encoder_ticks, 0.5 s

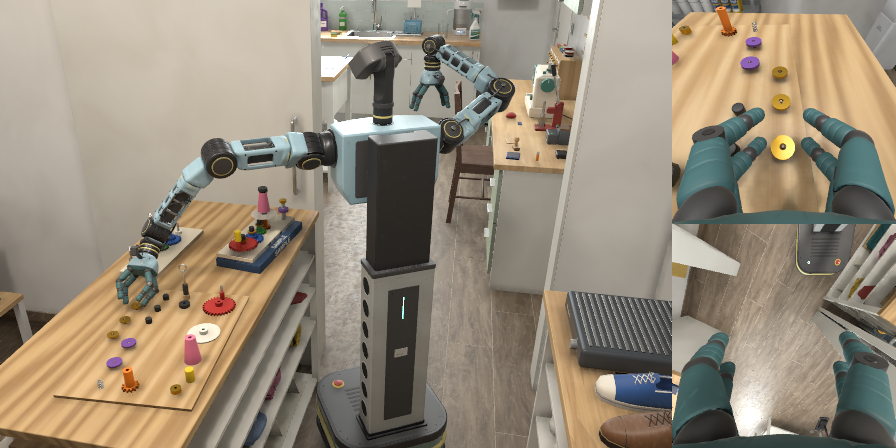R joints 138 67 -104 102 -65 116 128, 392 -329 397, 0 0 -100, 0 100 0, 112, tips 19 -66 131, 19 66 131, -19 66 131, -19 -66 131. L joints 37 102 -113 64 -100 55 43, -71 802 48, -72 40 -57, 49 87 0, 39, tips 19 27 131, 19 -28 132, -19 -28 131, -19 28 131. Torso joints 752. Base. Camera -1632 689 979, 86 -27 -43, -31 -95 -1
3616,2808,868,3204,1314,3364,3509,112,19,-66,131,19,66,131,-19,66,131,-19,-66,131,2469,3204,767,2776,906,2675,2537,39,19,27,131,19,-28,132,-19,-28,131,-19,28,131,752,0,0,2048

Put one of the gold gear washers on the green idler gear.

3616,2808,868,3204,1313,3364,3509,112,19,-66,131,19,66,131,-19,66,131,-19,-66,131,2464,3179,752,2755,923,2664,2542,20,19,18,131,19,-17,132,-19,-19,131,-19,19,131,752,0,0,2048
